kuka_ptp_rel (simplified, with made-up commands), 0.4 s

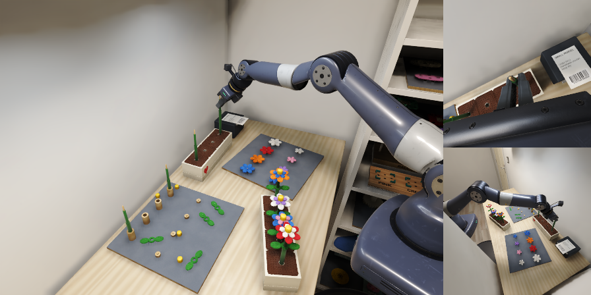R joints 7 74 25 14 44 -23, 862 -56 222, 61 10 -79, 16 -99 0, 7. Torso joints 580. Base. Camera 86 654 733, 60 -56 -57, -68 -73 -1

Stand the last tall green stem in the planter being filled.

PTP_REL {A1 -0.08, A2 1.67, A3 -1.30, A4 0.03, A5 -0.39, A6 -0.02}
GRIP(0.4)
